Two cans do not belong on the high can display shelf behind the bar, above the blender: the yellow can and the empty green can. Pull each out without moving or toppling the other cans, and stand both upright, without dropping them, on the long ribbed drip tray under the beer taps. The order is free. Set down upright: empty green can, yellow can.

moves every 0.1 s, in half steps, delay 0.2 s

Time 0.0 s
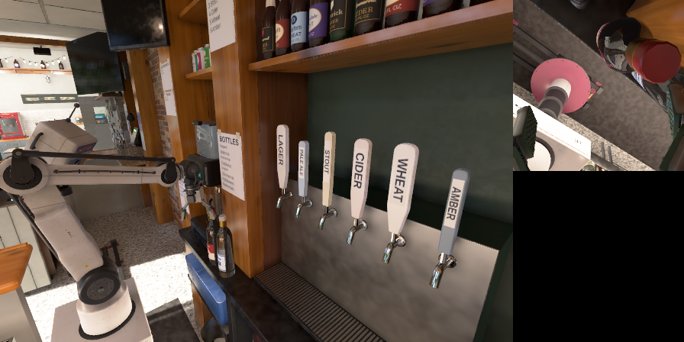C516 R427630499506600505599495489126e326545417

hold
R500496500
R500484500e500484500
R500468500e500466500
R500450500e500450500
R500436500e499446498
R500434500e497446499
R500440500e499446498
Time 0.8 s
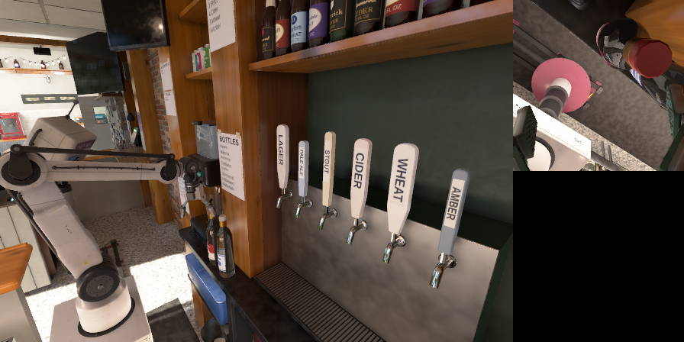C516 R427627499506600505599495489126e326541417

R500444500e500446500
R500446500e500446500
R500446500e500446500
R500448500e500446500
R500450500e501446502
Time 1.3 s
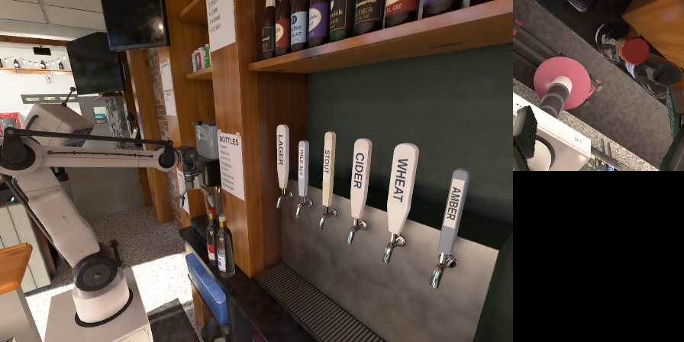C516 R427613499506600505599495489126e326529416

R500460500e503446503
R500476500e503462501
hold
hold
hold
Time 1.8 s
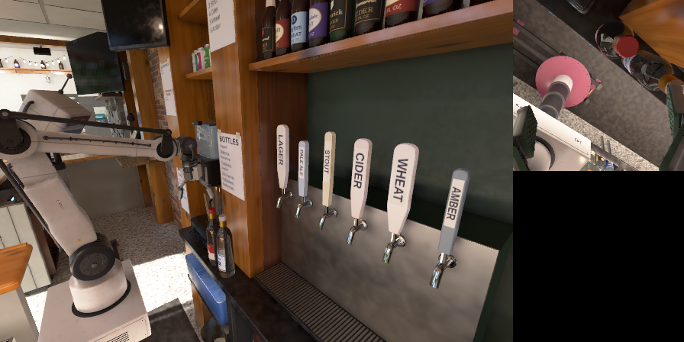C516 R427604499506600505599495489126e326519417

R499482498506502500496
R501464497512502497492
R502432495522506496500
R503406492530508494490
R505382491538508493500
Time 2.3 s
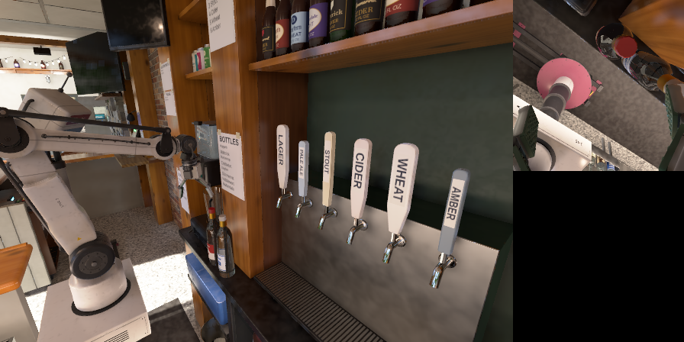C516 R427602499506600508599495488120e325518416

R505368491542508492490
R505358491543510489500
R505356491544510487490
R503354492543510485500
R504354494541510484490
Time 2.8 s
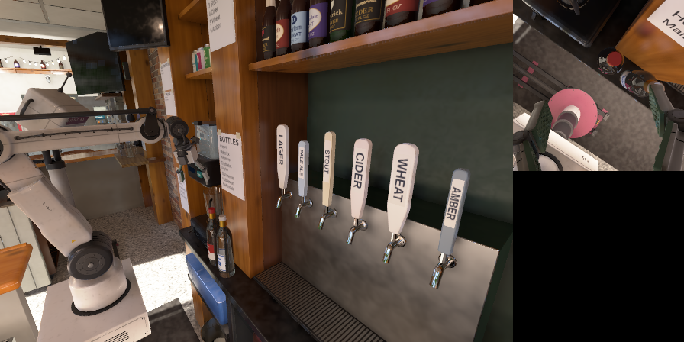C516 R428578497512594532598494481102e311523412

R505354496541512484500
R507354495541512484490
R507352495540512482500
R507352495538512483494
R507352497538514483500
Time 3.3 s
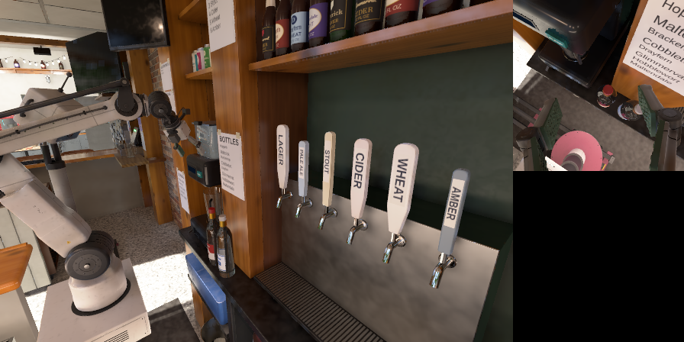C516 R429548496524579556595491471080e300527413

R508352499538514483500
R509352501538516481500
R512352502538516481500
R512352502538516481500
R514352503538514481500
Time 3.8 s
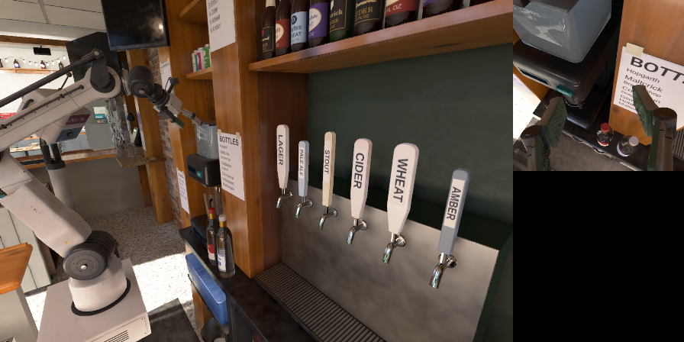C516 R431517495539559571591489460074e295528418

R517352504536514481500
R517352506536514483500
R521352509536512483500
R523354510535512486500
R529354514535510486500
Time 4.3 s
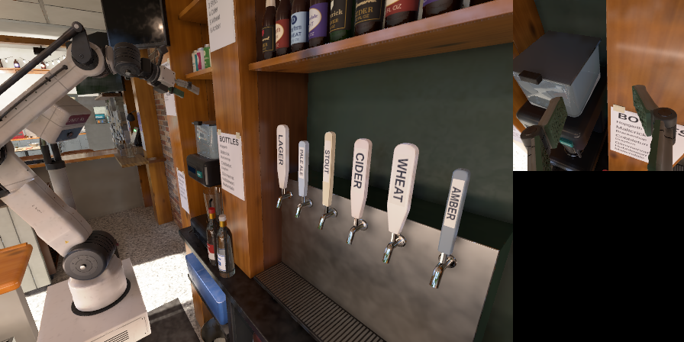C516 R434487496552535578585490448074e297527420

R533358517533508487500
R536366520532506487500
R537378522529504491500
R532404520523502493500
R524432516517500495500
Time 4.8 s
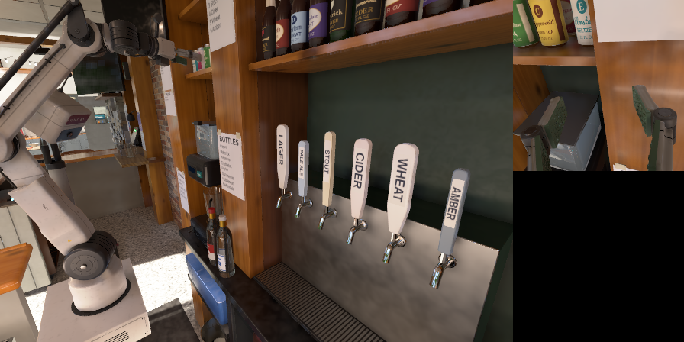C516 R439457498560511579580496440074e307523422

R513460510
R507480506
hold
hold
hold
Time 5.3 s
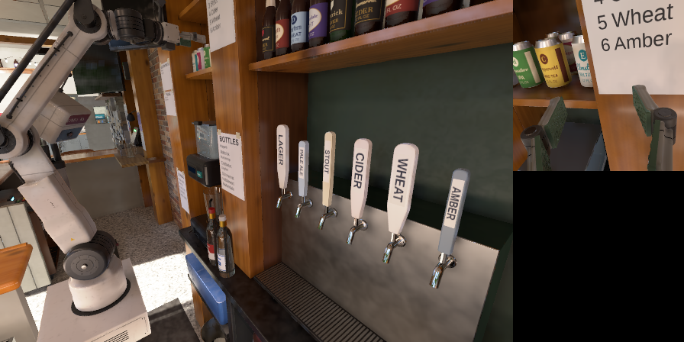C516 R444444501560501580580500440074e316519423

hold
B500505497
B500515492
B500527487
B499538482
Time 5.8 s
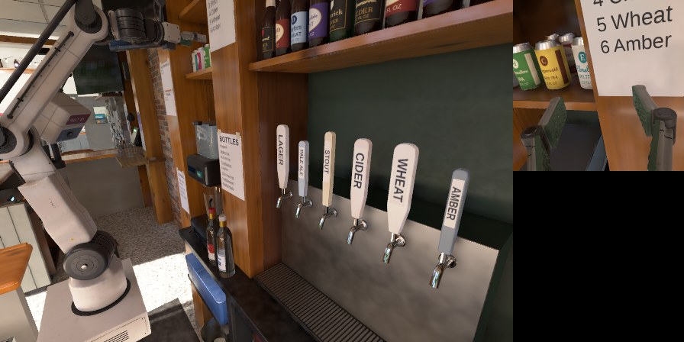C516 R444443501561501580580500439074e316519424

B499546477
B498554472
B496560469
B495565467
B493567466
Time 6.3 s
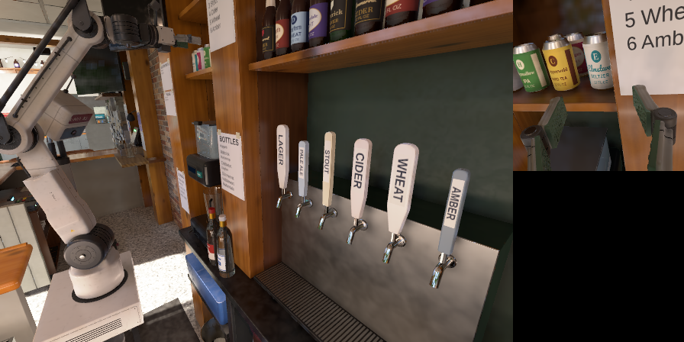C516 R437443510566501575575500434074e304519443

B491567466
B490565467
B489562468
B488558470
B488551473
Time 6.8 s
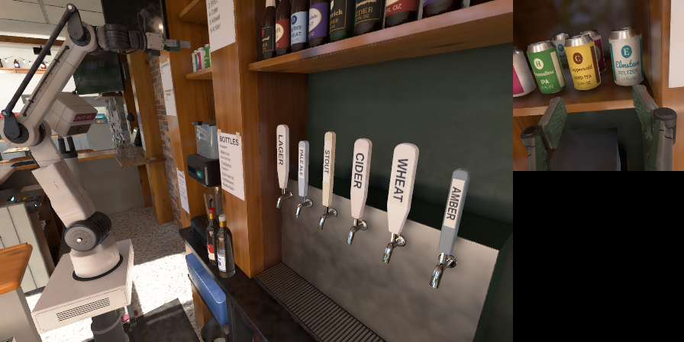C516 R423443526575501566566500425074e283519475

B489542478
B491533482
B493523487
B496513493
hold
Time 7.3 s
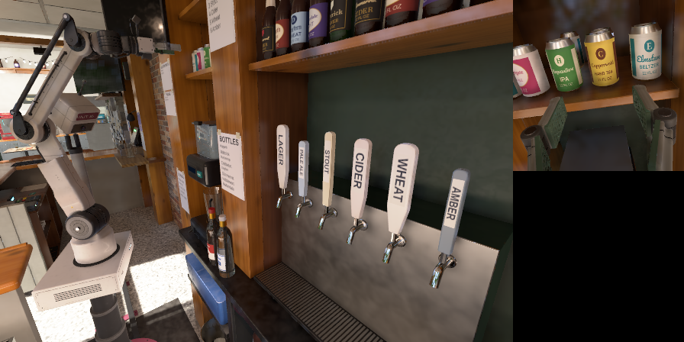C516 R412443536581501559559500419074e268519498

hold
hold
hold
hold
hold
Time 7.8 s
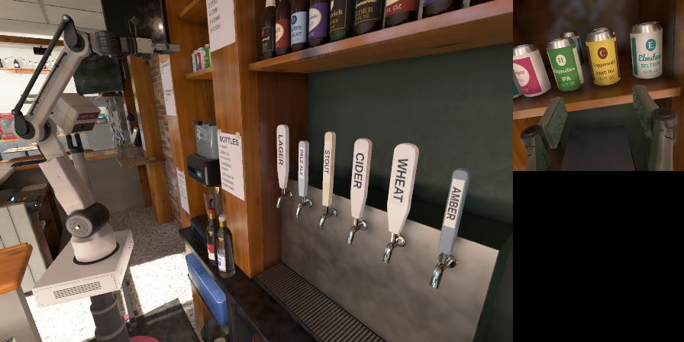C516 R411443537582501558558500418074e266519501

hold
hold
hold
hold
hold
